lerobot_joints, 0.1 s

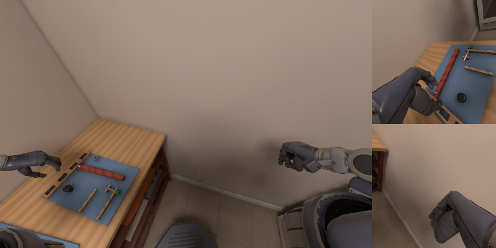R joints 106 42 -52 129 65 -105 -7, 304 -390 261, -1 0 -100, 100 1 -1, 0, tips 21 44 80, 17 48 124, 6 44 75, -10 40 66, -22 38 59. L joints 79 67 -56 43 88 -98 -94, 401 576 159, 0 -1 -100, -60 80 -1, 33, tips 15 -22 124, 24 -71 126, 7 -71 126, -10 -40 66, -22 -39 59. Torso joints 689. Base. Camera 114 -7 702, 70 -6 -72, -9 -100 0
{"right_j1.pos": 106.4, "right_j2.pos": 42.0, "right_j3.pos": -52.4, "right_j4.pos": 128.6, "right_j5.pos": 65.1, "right_j6.pos": -105.1, "right_j7.pos": -7.1, "right_grip.pos": 0, "right_thumb_x.pos": 21.0, "right_thumb_y.pos": 44.3, "right_thumb_z.pos": 80.4, "right_index_x.pos": 17.2, "right_index_y.pos": 47.8, "right_index_z.pos": 124.5, "right_middle_x.pos": 6.0, "right_middle_y.pos": 43.6, "right_middle_z.pos": 74.6, "right_ring_x.pos": -10.1, "right_ring_y.pos": 40.5, "right_ring_z.pos": 66.3, "right_little_x.pos": -22.0, "right_little_y.pos": 38.5, "right_little_z.pos": 59.5, "left_j1.pos": 78.7, "left_j2.pos": 67.3, "left_j3.pos": -56.3, "left_j4.pos": 42.9, "left_j5.pos": 87.8, "left_j6.pos": -97.6, "left_j7.pos": -93.6, "left_grip.pos": 35, "left_thumb_x.pos": 15.5, "left_thumb_y.pos": -22.5, "left_thumb_z.pos": 123.9, "left_index_x.pos": 24.2, "left_index_y.pos": -70.8, "left_index_z.pos": 125.8, "left_middle_x.pos": 6.8, "left_middle_y.pos": -70.9, "left_middle_z.pos": 125.6, "left_ring_x.pos": -10.0, "left_ring_y.pos": -40.2, "left_ring_z.pos": 65.7, "left_little_x.pos": -21.5, "left_little_y.pos": -39.2, "left_little_z.pos": 59.3, "t1.pos": 688.8, "forward.pos": 0.0, "left.pos": 0.0, "turn_left.pos": 0.0}

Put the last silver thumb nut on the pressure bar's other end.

{"right_j1.pos": 106.3, "right_j2.pos": 42.1, "right_j3.pos": -52.4, "right_j4.pos": 128.7, "right_j5.pos": 65.1, "right_j6.pos": -105.2, "right_j7.pos": -6.9, "right_grip.pos": 0, "right_thumb_x.pos": 21.0, "right_thumb_y.pos": 43.8, "right_thumb_z.pos": 80.5, "right_index_x.pos": 16.9, "right_index_y.pos": 47.5, "right_index_z.pos": 124.8, "right_middle_x.pos": 5.8, "right_middle_y.pos": 43.9, "right_middle_z.pos": 73.8, "right_ring_x.pos": -10.2, "right_ring_y.pos": 39.9, "right_ring_z.pos": 66.8, "right_little_x.pos": -22.0, "right_little_y.pos": 38.5, "right_little_z.pos": 59.4, "left_j1.pos": 78.9, "left_j2.pos": 67.2, "left_j3.pos": -56.2, "left_j4.pos": 43.1, "left_j5.pos": 87.8, "left_j6.pos": -97.6, "left_j7.pos": -93.6, "left_grip.pos": 35, "left_thumb_x.pos": 15.9, "left_thumb_y.pos": -22.8, "left_thumb_z.pos": 123.9, "left_index_x.pos": 24.2, "left_index_y.pos": -70.7, "left_index_z.pos": 125.8, "left_middle_x.pos": 6.8, "left_middle_y.pos": -70.9, "left_middle_z.pos": 125.7, "left_ring_x.pos": -10.0, "left_ring_y.pos": -40.2, "left_ring_z.pos": 65.7, "left_little_x.pos": -21.4, "left_little_y.pos": -39.3, "left_little_z.pos": 59.3, "t1.pos": 688.8, "forward.pos": 1.6, "left.pos": -1.9, "turn_left.pos": -1.8}
